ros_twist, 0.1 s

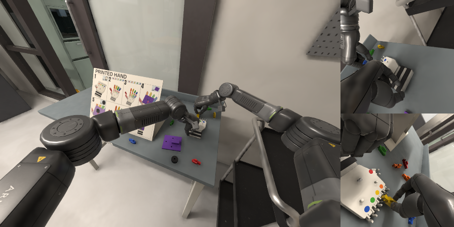R 639 -339 39, 24 -10 -97, 53 85 4, 0, tips 15 38 125, 17 56 126, 6 44 67, -10 42 59, -21 40 54. L 506 -232 27, 0 -1 -100, -37 93 -1, 5, tips 15 -32 125, 15 -62 125, 6 -44 74, -10 -40 66, -21 -40 60. Base. Head -14 32. Camera 142 -24 470, 76 -20 -62, -24 -97 3

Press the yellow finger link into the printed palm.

right_twist: {linear: {x: -0.009, y: 0.002, z: -0.029}, angular: {x: 0.00, y: 0.00, z: 0.00}}
right_gripper: {position: 0.000}
right_thumb: {thumb_x: 0.000, thumb_y: 0.000, thumb_z: 0.000}
right_index: {index_x: 0.000, index_y: 0.000, index_z: 0.000}
right_middle: {middle_x: 0.000, middle_y: 0.000, middle_z: 0.000}
right_ring: {ring_x: 0.000, ring_y: 0.000, ring_z: 0.000}
right_little: {little_x: 0.000, little_y: 0.000, little_z: 0.000}
left_twist: {linear: {x: 0.000, y: 0.000, z: 0.000}, angular: {x: 0.00, y: 0.00, z: 0.00}}
left_gripper: {position: 0.007}
left_thumb: {thumb_x: 0.000, thumb_y: 0.000, thumb_z: 0.000}
left_index: {index_x: 0.000, index_y: 0.000, index_z: 0.000}
left_middle: {middle_x: 0.000, middle_y: 0.000, middle_z: 0.000}
left_ring: {ring_x: 0.000, ring_y: 0.000, ring_z: 0.000}
left_little: {little_x: 0.000, little_y: 0.000, little_z: 0.000}
cmd_vel: {linear: {x: 0.000, y: 0.000}, angular: {z: 0.00}}
head: {pan: 0.00, tilt: 0.00}
